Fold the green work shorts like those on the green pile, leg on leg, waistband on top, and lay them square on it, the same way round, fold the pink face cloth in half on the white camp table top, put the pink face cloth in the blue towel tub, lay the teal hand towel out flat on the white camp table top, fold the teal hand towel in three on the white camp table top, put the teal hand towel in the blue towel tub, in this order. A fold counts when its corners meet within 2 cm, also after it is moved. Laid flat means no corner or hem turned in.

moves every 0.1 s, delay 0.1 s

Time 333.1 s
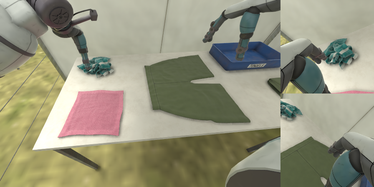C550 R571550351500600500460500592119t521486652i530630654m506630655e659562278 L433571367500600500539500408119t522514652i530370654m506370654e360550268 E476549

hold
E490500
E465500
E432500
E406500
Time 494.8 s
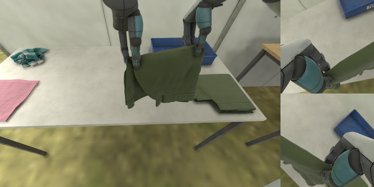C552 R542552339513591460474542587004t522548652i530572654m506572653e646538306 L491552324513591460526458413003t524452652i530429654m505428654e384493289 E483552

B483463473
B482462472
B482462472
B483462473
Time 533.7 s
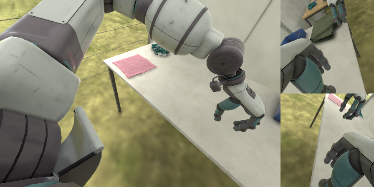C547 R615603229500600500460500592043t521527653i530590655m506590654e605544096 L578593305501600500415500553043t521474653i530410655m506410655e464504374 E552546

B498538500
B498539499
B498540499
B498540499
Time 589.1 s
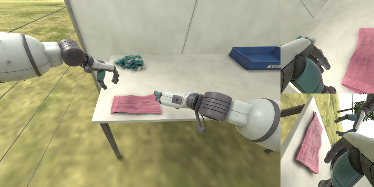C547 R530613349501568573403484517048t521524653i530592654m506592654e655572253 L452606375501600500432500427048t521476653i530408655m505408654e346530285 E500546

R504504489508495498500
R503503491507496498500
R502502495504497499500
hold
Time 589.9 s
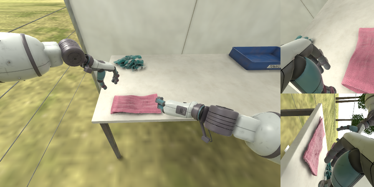C547 R531614344497557582401486506048t521524653i530592654m506592654e658572245 L452606375501600500432500427048t521476653i530408655m505408654e347530285 E500546

R500499495493499499500
R499499494490499499500
R499500493488498498500
R500500494487498498500
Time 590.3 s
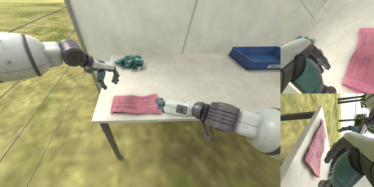C547 R531614342497564577401488506048t521524653i530592654m506592654e658568247 L452606375500600500432500427048t521476653i530408655m505408654e347530285 E500546

R500501493486498498500
R499502493485498498500t500501500m500499500
R499503493484498498500i500499500
R498504494483498498500t500503500i500498500e495490518
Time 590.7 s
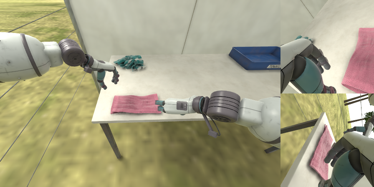C547 R531615339497578563400492505048t521524653i530592654m506592654e658563252 L452606375500600500432500427048t521476653i530408655m505408654e346530285 E500546

R498505495482497498500t500501500i500499500
R498505496483497498500
R499507496483498498500m500499500
R498507497483498497500
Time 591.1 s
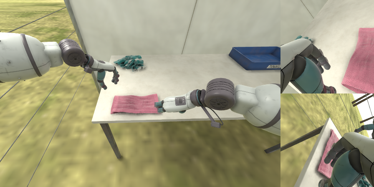C547 R530618335497591542400496502045t521526653i530590654m506591654e656560260 L452607375500600500432500427048t521476653i530408655m505408654e347530285 E500546

R498508498483498497500
R498509499485498498500
R499511499487498499500
R499513500489498499500
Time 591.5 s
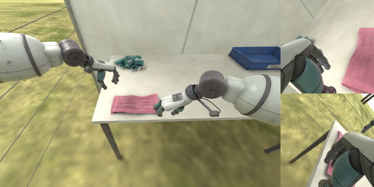C547 R529622333499598519400499499045t521525653i530590654m506590654e652561267 L452607375500600500432500427048t521476653i530408655m505408654e347530285 E500546

R498513500490498500500
R499513500491499500500
R499511500493499499500
R499506500496499499500
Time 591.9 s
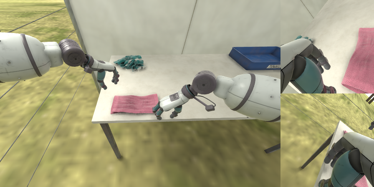C547 R529627332499600504400499497045t521525653i530590654m506590654e648565272 L452607375500600500432500427048t521476653i530408655m505408654e347530285 E500546

hold
hold
hold
hold
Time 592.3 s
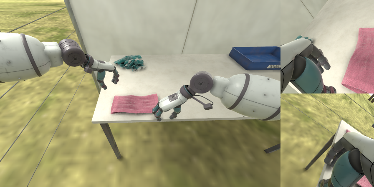C547 R529629332500600500400500496045t521525653i530590654m506590654e647566274 L452607375500600500432500427048t521476653i530408655m505408654e347530285 E500546

R500501502
R500501504
R500500505
R500500505
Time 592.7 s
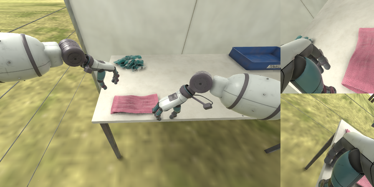C547 R529629333500600500400500496045t521525653i530590654m506590654e646566274 L452607375500600500432500427048t521476653i530408655m505408654e347530285 E500546

R500500506e499497504
R500500507
R500500507
R499500506
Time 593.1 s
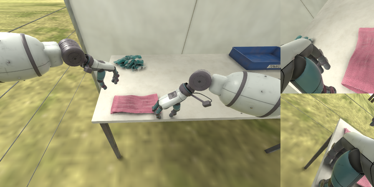C547 R529629336500600500400500496045t521525653i530590654m506590654e646565275 L452606375500600500432500427048t521476653i530408655m505408654e346530285 E500546

R500500506500501500500
R500500507
R500500507
R500500506
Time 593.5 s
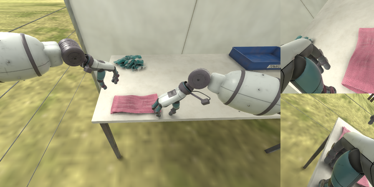C547 R529629339500600500400500497045t521525653i530590654m506590654e645565277 L452606375500600500432500427048t521476653i530408655m505408654e346530285 E500546

R500500504
R499500503
R499500502
R500500501
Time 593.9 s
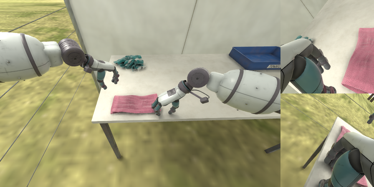C547 R528629340500600500400500497045t521525653i530590654m506590654e644566278 L452606375500600500432500427048t521476653i530408655m505408654e346530285 E500546

hold
hold
R501499496
R501498492
R501497490
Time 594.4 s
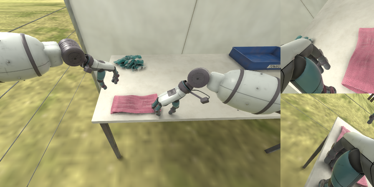C547 R529628339500600500400500497045t521525653i530590654m506590654e644566277 L452606375501600499432500427048t521476653i530408655m505408654e346530285 E500546

R501496490
R502495492504500501500
R502494495508501501500
R503493497513502501500
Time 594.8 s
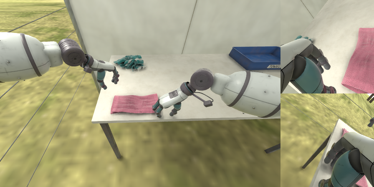C547 R529627336500600504400500497045t521525653i530590654m506590654e647565274 L452606375501600499432500427048t521476653i530408655m505408654e346530285 E500546

R502491498516502502500
R502490499517502502500
R502489500516503502500e512491481
R502488502516503502500
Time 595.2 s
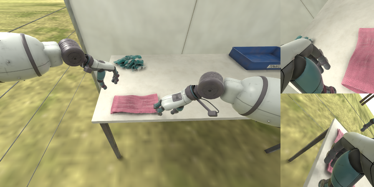C547 R530623336498596527400498500045t521525653i530590654m506590654e652562267 L452606375501600500432500427048t521476653i530408655m505408654e346530285 E500546

R501488504516502502500
R501488506515502501500
R501488507513502501500
R501489508512502501500
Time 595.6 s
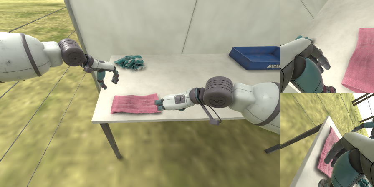C547 R531617339498588547400496503045t521525653i530590654m506590654e655560260 L452606375501600500432500427048t521476653i530408655m505408654e346530285 E500546

R501491508510501501500
R501495505
R501499502502500500500
hold
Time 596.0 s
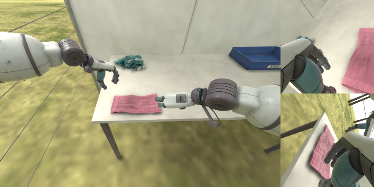C547 R531613342497582557400494504045t521525653i530590654m506590654e657560257 L452606375501600500432500427048t521476653i530408655m505408654e346530285 E500546

hold
R500502500504501501500
R500503500509501501500
R500505500513501501500
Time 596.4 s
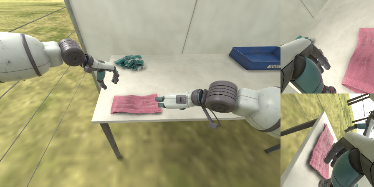C547 R531614342497578562400493505045t521525653i530590654m506590654e657562255 L452606375501600499432500427048t521476653i530408655m505408654e347530285 E500546

R500505501516501502500
R499506501517501502500
R500506500516501502500
R500505500514501502500
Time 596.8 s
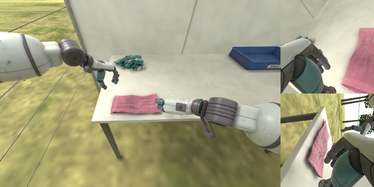C547 R531616344497564576401490504045t521525653i530590654m506590654e658566250 L452606375501600500432500427048t521476653i530408655m505408654e346530285 E500546

R500504500512500501500
R499502500507500500500
R499501500503500500500
hold
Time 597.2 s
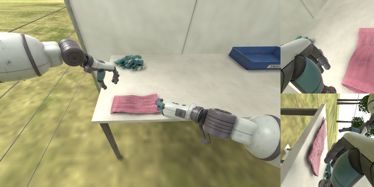C547 R531616344497553584401488504045t521525653i530590654m506590654e658573244 L452606375501600500432500427048t521476653i530408655m505408654e346530285 E500546

hold
R500498503498502502500 L501500499500498500500
R499495505495504504500 L502500499499497500500
R499493507493506504500 L503500499499496500500
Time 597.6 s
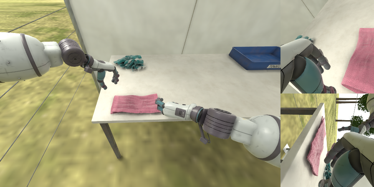C547 R531616345497555584401486506045t521525653i530590654m506590654e657573245 L452606374501600499433500426048t521476653i530408655m505408654e346530285 E500546

R499493508493507505500 L503500499500496501500t500501500i500499500m500499500
R498493509492507506500 L503501498500495501500
R497493509492507506500e495500513 L504501497499495500500
R497492510491508506500e495500514 L504501497499495500500
